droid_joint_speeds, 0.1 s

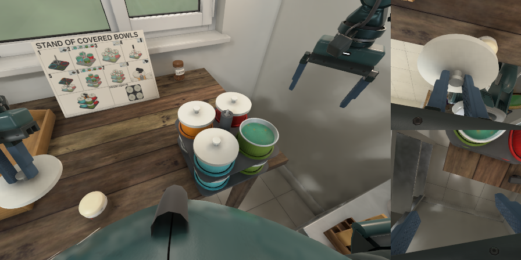R joints 98 69 -78 103 -82 109 -99, 419 -360 247, 0 0 -100, 70 71 0, 110. L joints 130 72 -126 117 -59 101 57, 295 319 193, -41 -9 -91, 24 -97 -1, 20. Torso joints 320. Base. Camera 108 -9 486, 67 -7 -74, -11 -99 0

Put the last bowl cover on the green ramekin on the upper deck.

[-0.01, 0.00, 0.00, 0.01, 0.00, -0.01, 0.00, 0.00, 0.09, -0.56, -0.07, 0.25, 0.43, -0.66, 0.83, 0.89, 0.004, 0.000, 0.000, 0.00]
